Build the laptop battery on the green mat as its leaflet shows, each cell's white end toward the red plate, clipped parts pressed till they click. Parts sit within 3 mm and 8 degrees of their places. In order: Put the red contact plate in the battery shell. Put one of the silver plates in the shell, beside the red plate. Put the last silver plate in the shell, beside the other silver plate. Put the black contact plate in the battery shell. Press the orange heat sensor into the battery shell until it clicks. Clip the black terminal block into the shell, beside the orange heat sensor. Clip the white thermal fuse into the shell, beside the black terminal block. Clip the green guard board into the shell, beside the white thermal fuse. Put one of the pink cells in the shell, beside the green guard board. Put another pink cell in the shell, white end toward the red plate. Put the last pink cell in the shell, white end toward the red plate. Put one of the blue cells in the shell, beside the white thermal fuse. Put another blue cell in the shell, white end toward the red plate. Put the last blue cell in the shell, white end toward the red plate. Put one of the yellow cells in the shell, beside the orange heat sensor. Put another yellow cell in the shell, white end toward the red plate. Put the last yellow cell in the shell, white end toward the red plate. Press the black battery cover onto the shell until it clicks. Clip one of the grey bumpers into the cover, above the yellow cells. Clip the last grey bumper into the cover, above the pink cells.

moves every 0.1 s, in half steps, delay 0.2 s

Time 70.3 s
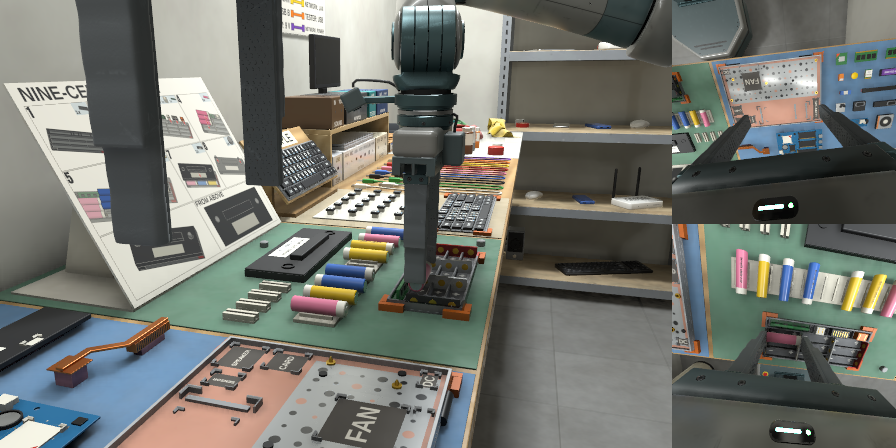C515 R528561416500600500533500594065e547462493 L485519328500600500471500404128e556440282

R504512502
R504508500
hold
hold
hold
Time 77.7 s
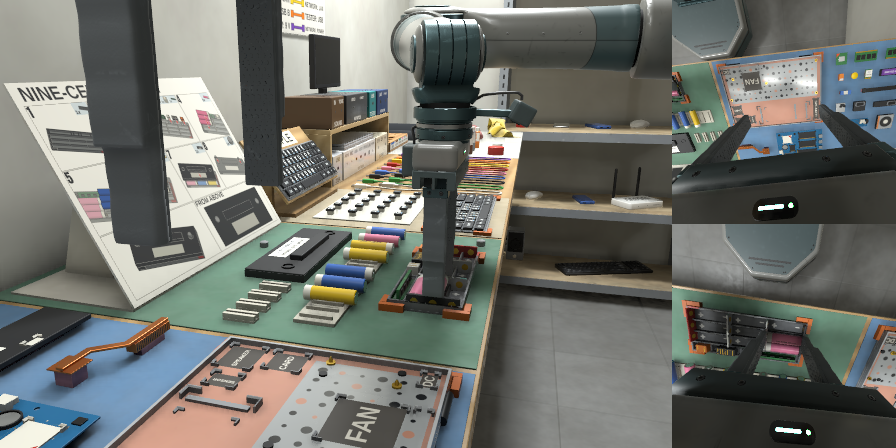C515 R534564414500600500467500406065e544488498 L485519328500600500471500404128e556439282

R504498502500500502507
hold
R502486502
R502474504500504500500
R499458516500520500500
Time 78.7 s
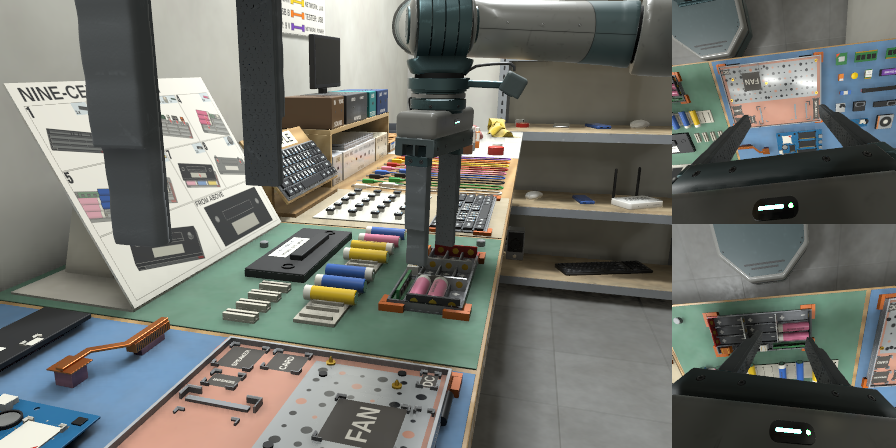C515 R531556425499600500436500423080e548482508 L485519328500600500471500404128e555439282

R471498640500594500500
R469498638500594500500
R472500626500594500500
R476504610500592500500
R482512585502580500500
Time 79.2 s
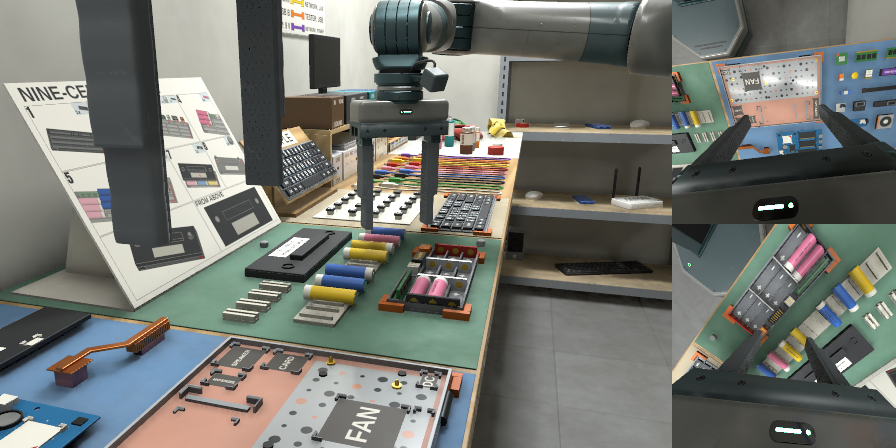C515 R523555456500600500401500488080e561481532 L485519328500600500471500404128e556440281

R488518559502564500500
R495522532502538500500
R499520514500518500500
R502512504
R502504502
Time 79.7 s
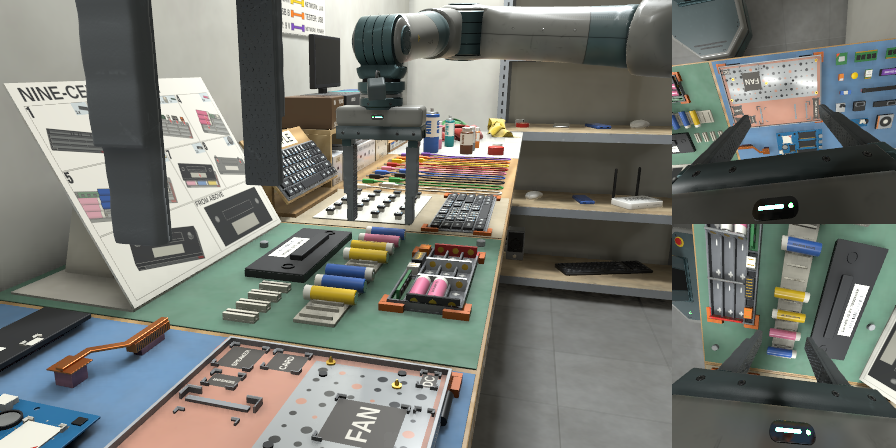C515 R521559468501600500405500533080e566484539 L485519328500600500471500404128e556440281

R502500500
hold
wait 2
R502510500
R502520500500498502500
R502524500e496508496
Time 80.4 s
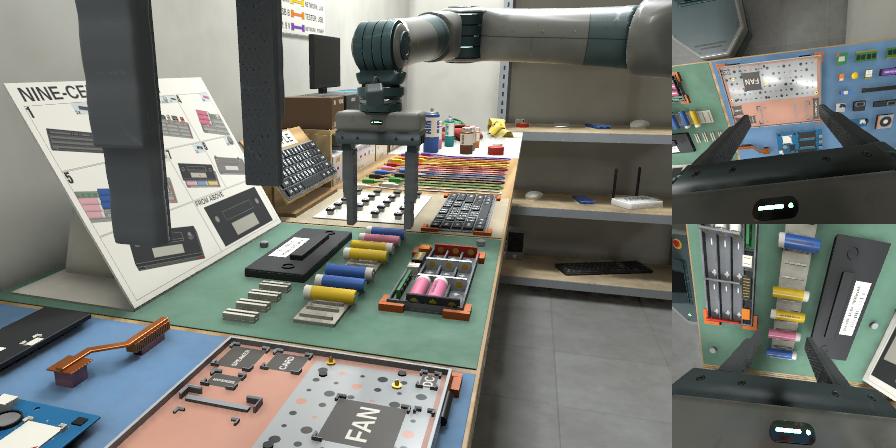C515 R520560468500600500406500533080e566485539 L485519328500600500471500404128e556440281

R502518500e496504496
R502510500e496504496
R502504500
hold
R502500502500500500477
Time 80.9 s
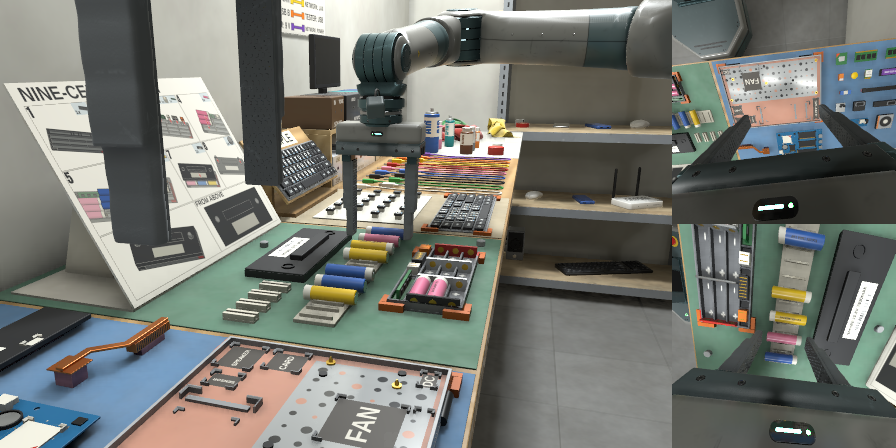C515 R520564468500600500405500532080e566486539 L485519328500600500471500404128e556440281

hold
hold
R502498500
R502496500
R502486500
R502474498500504500500
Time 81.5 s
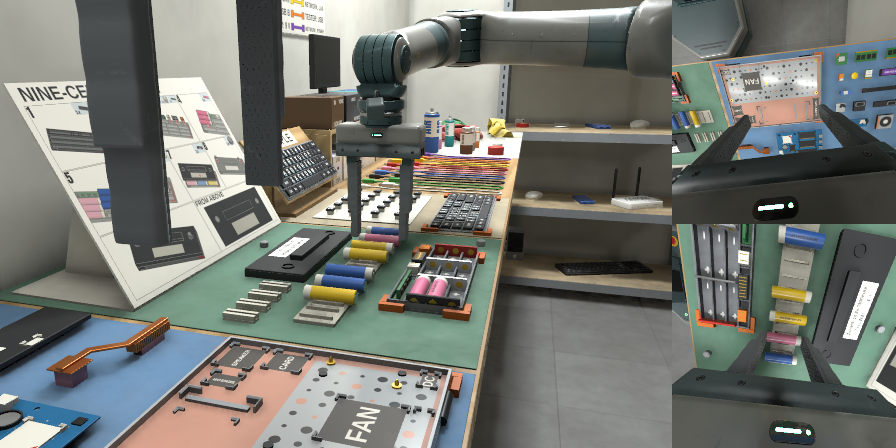C515 R520565468500600501405500532065e566486539 L485519328500600500471500404128e556440281

R507456487500520500500
R515448465500540500500
R527456430500564500500
R536474397500582500500
R544488374500590500500
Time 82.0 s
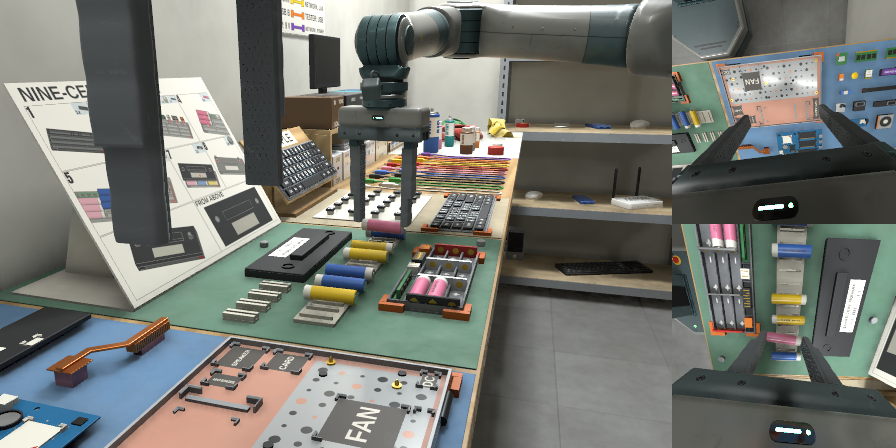C515 R522556462500600501415500553065e564481536 L485519328500600500471500404128e556440281

R547494364500592500500
R549498360498592500500e444486394
R549498360498594502500
R546500372498596502500
R541502385498594500500
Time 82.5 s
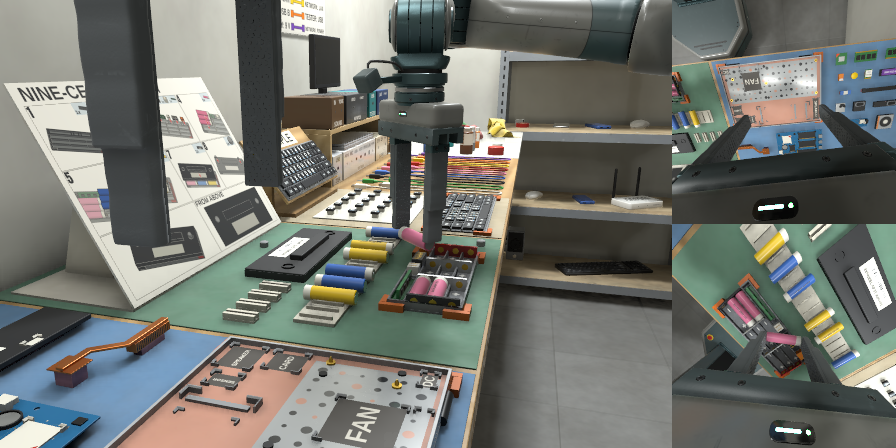C515 R532555431500600501471499596065e551477513 L485519328500600500471500404128e556440282

R532510413498584500500
R524518440500568500500
R513522467500542500500
R507520487498520500500
R504514498
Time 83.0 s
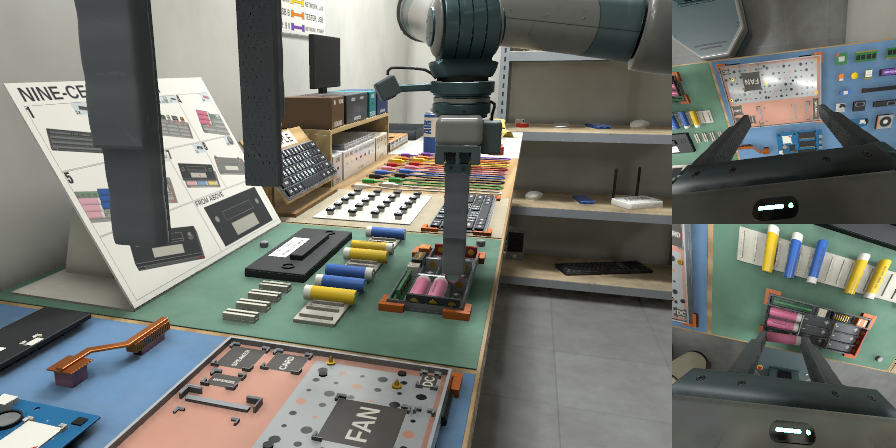C515 R539558412500600501530499595065e545477496 L485519328500600500471500404128e556440282

hold
hold
hold
R500504502
R500510502502500502500
R500516504
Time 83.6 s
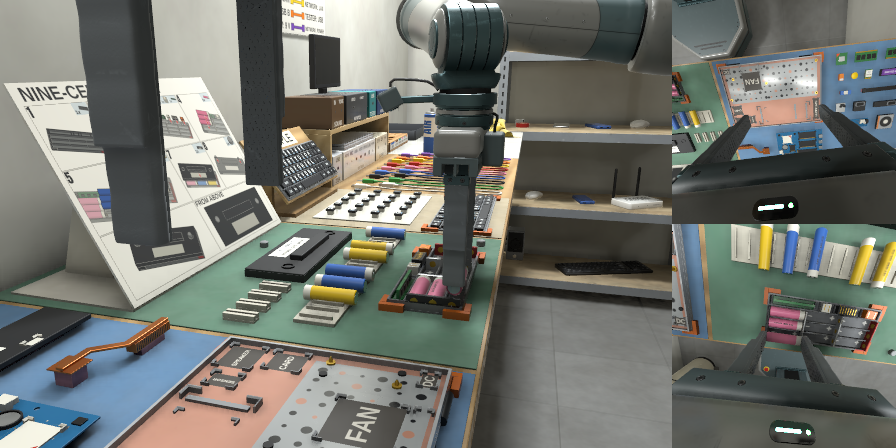C515 R539560412501600500533500595065e545479496 L485519328500600500471500404128e556440282

R502514502
R502512502
R502508500
hold
hold
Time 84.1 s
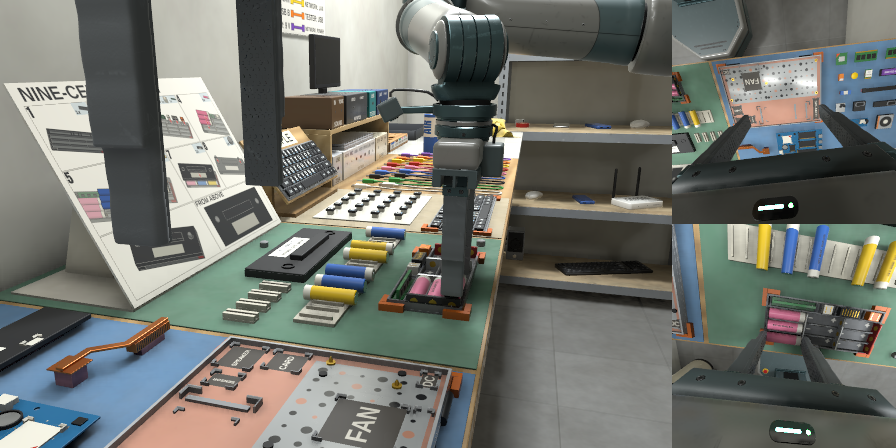C515 R539564412500600501533499594065e544481495 L485519328500600500471500404128e556440282

hold
R502500502500500500514
R502500502500500500507
hold
hold
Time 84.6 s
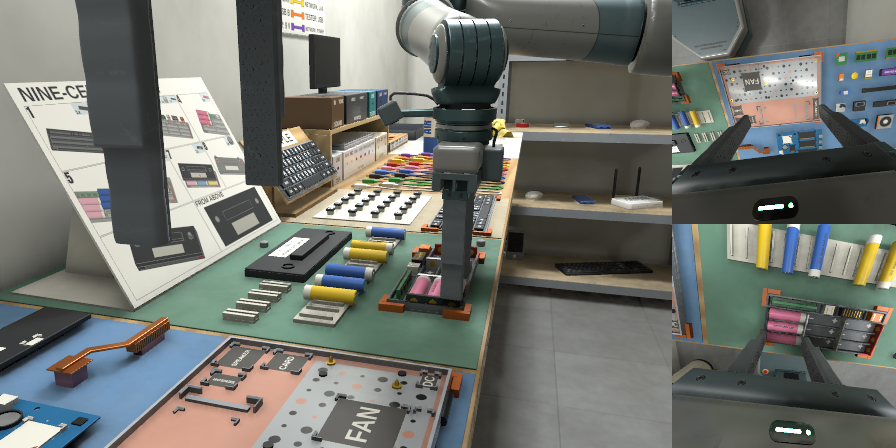C515 R538564412500600501533499595079e544481495 L485519328500600500471500404128e556440282

R504496500
R504486500
R502474502500496500500
R491460507500476500500
R478452516500450500508
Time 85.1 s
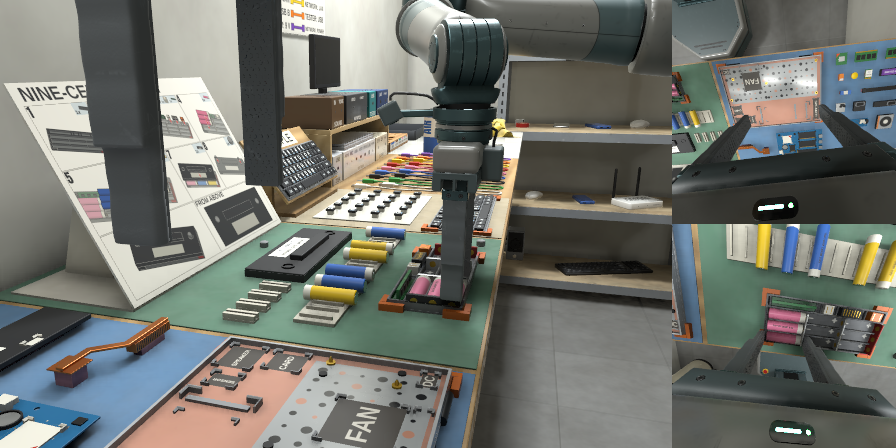C515 R539563412500600501533499595072e544480495 L485519328500600500471500404128e556440282

R455460530500424500500
R436476542498408500500
R421488551498402500500
R415494554500402500500
R417498555500400502500e506510523
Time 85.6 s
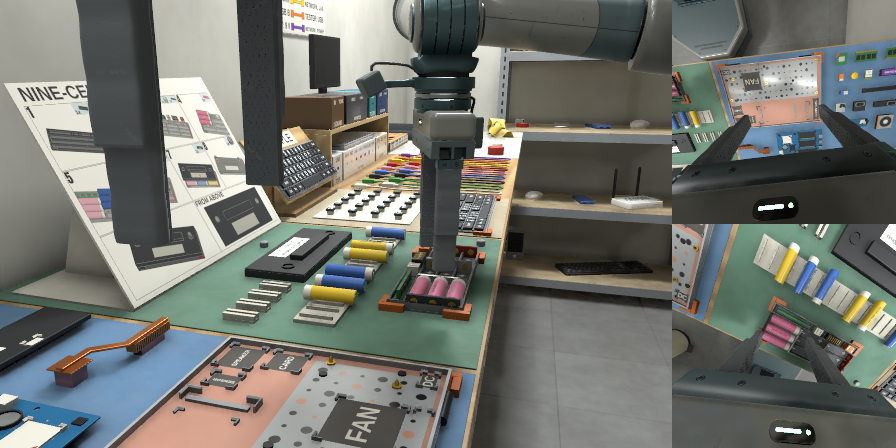C515 R529555418500600500483500599080e546478502 L485519328500600500471500404128e556440282

R423500549500398502500
R432504544500398502500
R447512535500408502500
R463518527500426502500
R481522514500454502500
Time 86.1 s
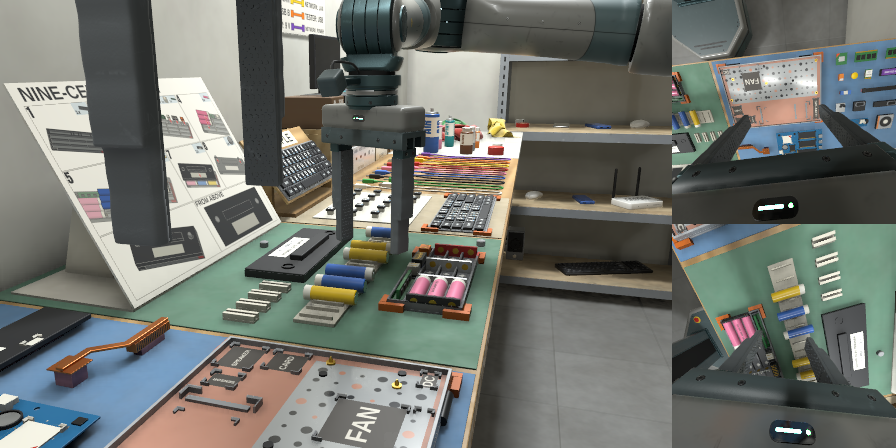C515 R511556429500600500418500557080e547482506 L485519328500600500471500404128e556440281

R493518505
R500512502
hold
hold
hold
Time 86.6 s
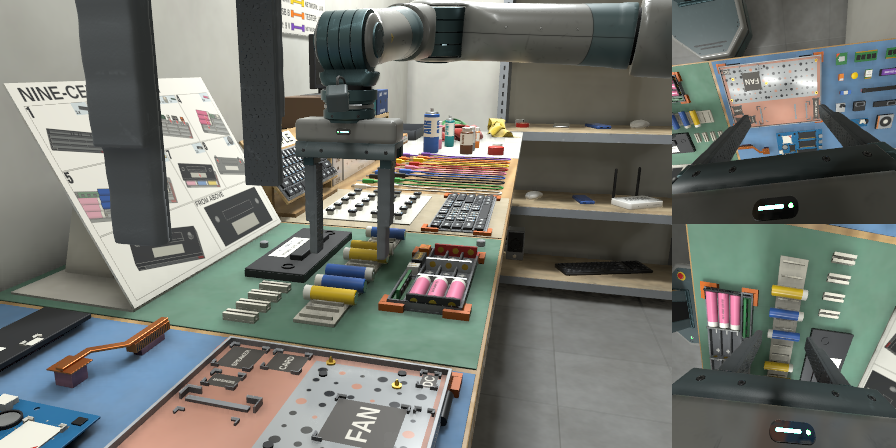C515 R507560431500600499406500533080e547485507 L485519328500600500471500404128e556440281

R504508500
R504518500502500498500
R504522500
R502518500
R502510502
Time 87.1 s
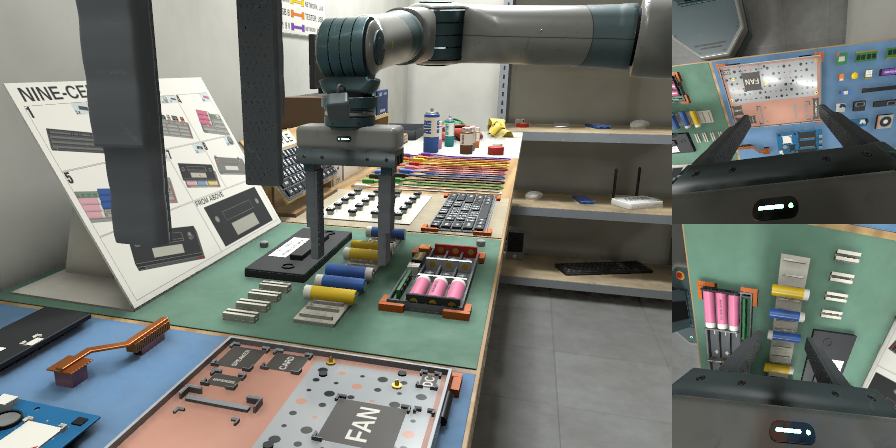C515 R507562431500600500406500533080e547486506 L485519328500600500471500404128e556440281

R502504502
hold
R502500500500500502477
hold
hold
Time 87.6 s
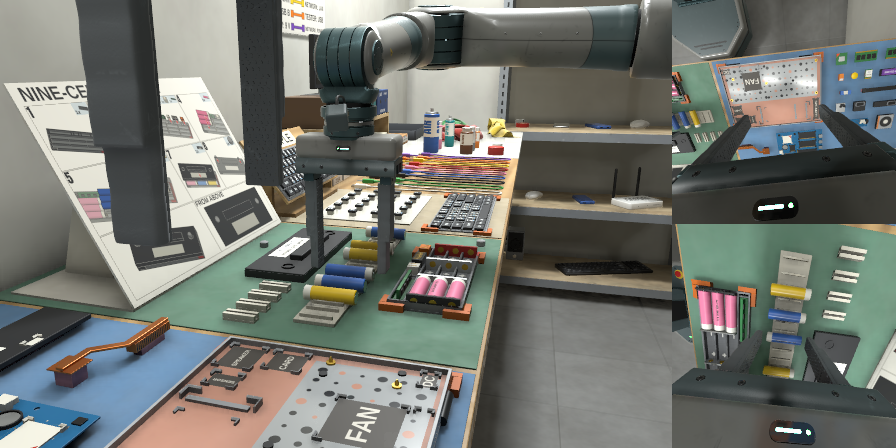C515 R507565431500600501406500533071e547487506 L485519328500600500471500404128e556440281

hold
R504496502
R504486502
R504474500500496500490
R508460501500474500500
R516454501500448500500
R540458504500420500500
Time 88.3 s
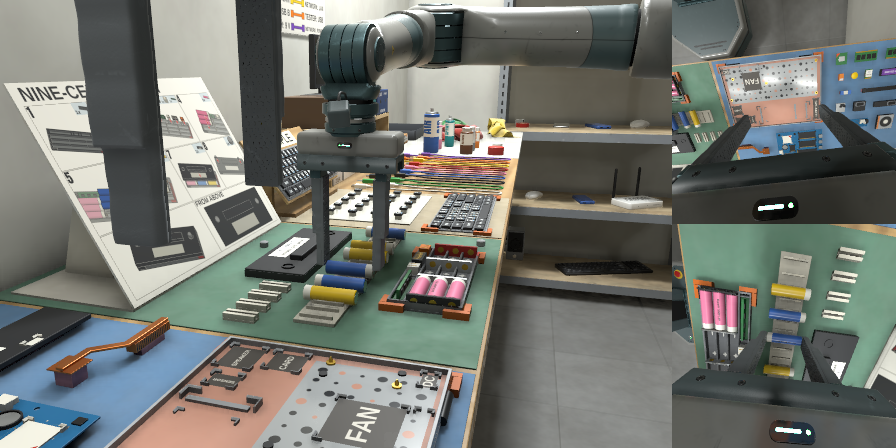C515 R508563431500600500405500533065e547486506 L485519328500600500471500404128e556440281

R566470504500400498500
R586482504500388498500
R594492505500384498500
R590500504500382498500e510500523
R578506505500384498500
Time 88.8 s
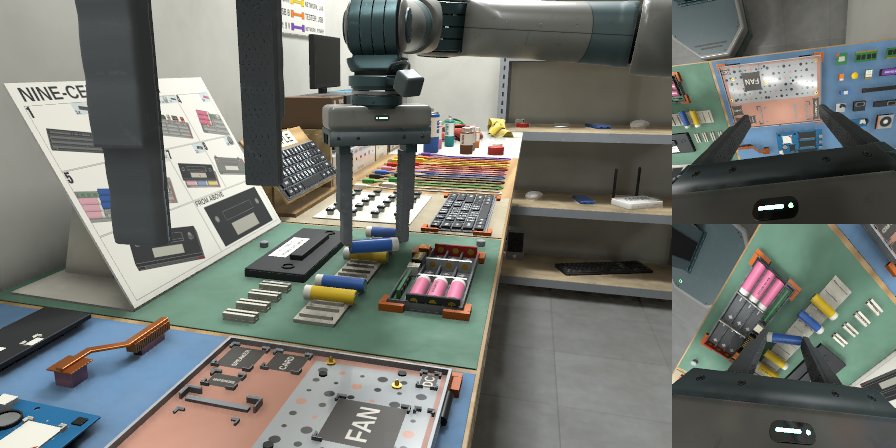C515 R520555432499600500408499462065e550482512 L485519328500600500471500404128e556440281

R558512503500400498500
R540518502500420498500
R522520502500452498500
R510520501500478500500
hold
